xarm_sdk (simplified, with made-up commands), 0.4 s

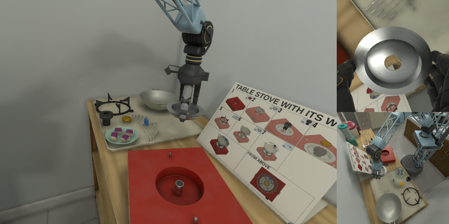R 733 514 152, 2 2 -100, 32 95 2, 149, tips 0 -87 176, 30 81 178, 0 86 178, -30 79 179. Base. Camera 558 -128 415, 15 90 -41, 99 -11 12
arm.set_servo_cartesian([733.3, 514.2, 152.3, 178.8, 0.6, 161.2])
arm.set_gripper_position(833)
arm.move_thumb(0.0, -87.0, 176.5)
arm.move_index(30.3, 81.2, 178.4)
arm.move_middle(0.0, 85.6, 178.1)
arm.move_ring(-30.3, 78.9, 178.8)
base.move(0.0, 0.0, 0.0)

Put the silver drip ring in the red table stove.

arm.set_servo_cartesian([711.1, 408.0, 147.8, 179.1, 0.6, 157.6])
arm.set_gripper_position(752)
arm.move_thumb(0.0, -71.2, 181.1)
arm.move_index(30.3, 72.8, 180.3)
arm.move_middle(0.0, 75.9, 180.4)
arm.move_ring(-30.3, 72.8, 180.3)
base.move(-0.1, 0.0, 0.0)
